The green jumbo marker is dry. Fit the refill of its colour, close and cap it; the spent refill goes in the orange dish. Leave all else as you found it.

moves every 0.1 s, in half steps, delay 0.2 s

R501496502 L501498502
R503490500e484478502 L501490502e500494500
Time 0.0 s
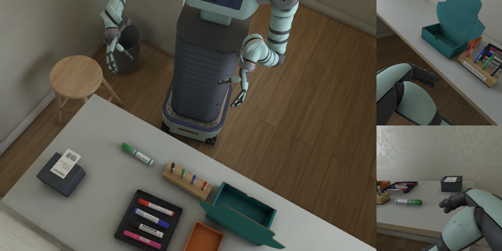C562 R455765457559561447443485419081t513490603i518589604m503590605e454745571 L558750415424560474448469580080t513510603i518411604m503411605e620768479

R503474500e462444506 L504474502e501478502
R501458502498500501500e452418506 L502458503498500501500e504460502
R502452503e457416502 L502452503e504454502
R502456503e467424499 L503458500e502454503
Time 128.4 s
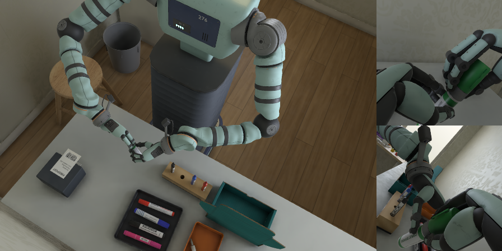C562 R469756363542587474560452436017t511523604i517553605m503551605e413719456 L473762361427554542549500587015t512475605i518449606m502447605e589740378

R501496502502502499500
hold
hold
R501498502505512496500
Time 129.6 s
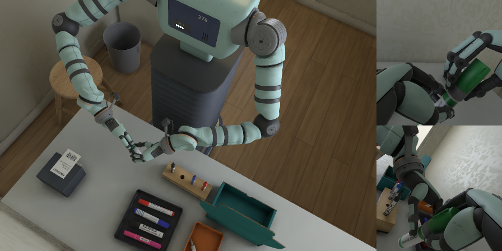C562 R469756363542587474547455425016t511523604i518554605m503551605e410714457 L473762361427554542549499587015t512475604i518449606m502447605e589740378

R503496500508512497500 Li498529484m502512494
R501496502511522494500
R501496502506516495500t508518495i499487495 L501496502
R501496502
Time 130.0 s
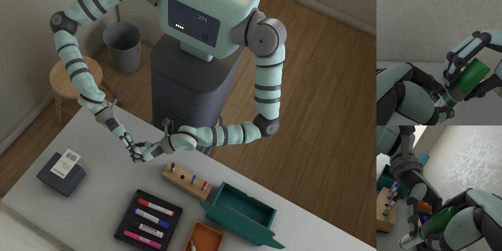C562 R469756363542587474544456422016t511523604i518554605m503551605e409712456 L473763361427554542549499587015t512475604i518449606m502447605e589740378

R501496502502502499500
hold
R501498502
R501498502498498501500t507514496i499491497m501498499 Lt506466483i498527486m500512495
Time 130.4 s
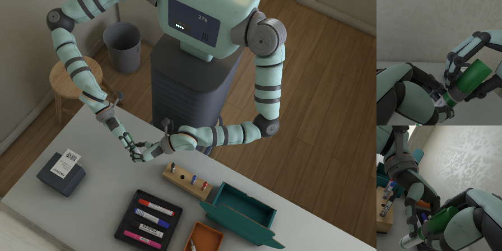C562 R469756363542587474538457418016t511523604i518553605m503550605e408708455 L473762361427554542549499587015t512475604i519449606m504447605e589740378

R500498500493482508500t503505499i500497499m500499500 Lt506470487i498524488m500510496
R502498499487466512500t500499500i500501500m500501500 Lt506473490i498522490m500509497
R504496502488472507500t500498500i500501500 Lt505476491i499521491m500508497
R502496503t500498500i500501500m500502500 Lt504477492i499520492m500506497
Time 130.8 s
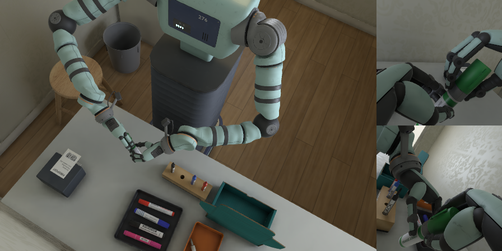C562 R469756363541588475544457421017t511523604i517554605m503551605e409710455 L473762361427554542549499587015t511475604i518448606m504447605e589740378

Rt500498500i500502500m500503500 Lt504478492i498518492
R501494502t500495500i500506500m500508500 Lt504478493i498517493m500505498
R495478506t501490500i500511500m500513500 Lt504479493
R487462512t502492500m500512500 Li500517493m500504498
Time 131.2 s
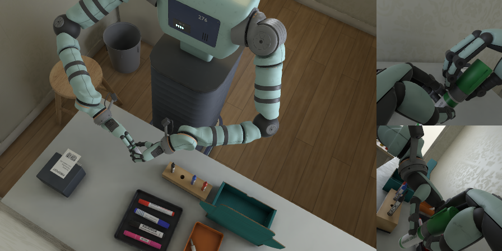C562 R469756363541588475555454430022t511520604i518556605m503552605e411716456 L473762361427554541549499587016t512476605i518449606m503447605e589740379

R480450517t502496500 Lt503480494m500503499
R480444520
R485450516 Li500516494
R490462513
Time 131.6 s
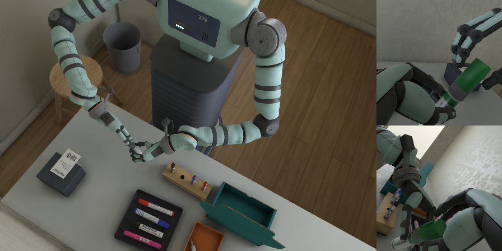C562 R466747366541588475554454430042t512512604i518566605m503566605e408711458 L473762361427554541549499587016t513477605i517449606m503448604e589740379

R495478506 Lt502480494
hold
hold
hold
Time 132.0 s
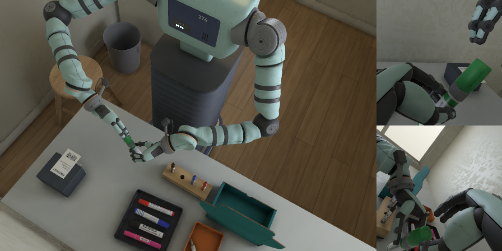C562 R463741368541588475554454430042t513512604i518567605m503566605e405706461 L473762361427554541549499587016t513477605i518449606m503447605e589740379

hold
hold
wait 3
R491492512t500496500i500504500m500504501 L501504504493500488500
R478488524 L500512510484500472500
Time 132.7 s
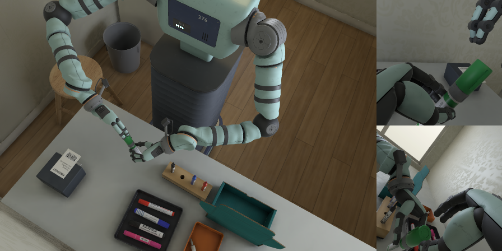C562 R463741368541588475554454430042t513512604i518567605m503566605e405706461 L473762361427554541549499587016t512477605i518449606m503447605e589740379

R465484533 L501516514479500461500e470494487
R456482538 L502520516474500455500
R451480541 L499522516470500450500
R452480543500502500500 L499522516472500449500
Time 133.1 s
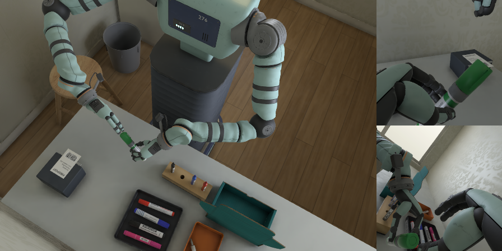C562 R457739373541588475554454430049t513508604i518570605m503570606e403705466 L474767363441574533549499587016t512477605i518449606m503447605e586740378

R455482540 L499522516472500449500
R461482534 L499524516470500450500
R470486527 L499526516470498450500
R480490520 L501530514473498450500e426498517
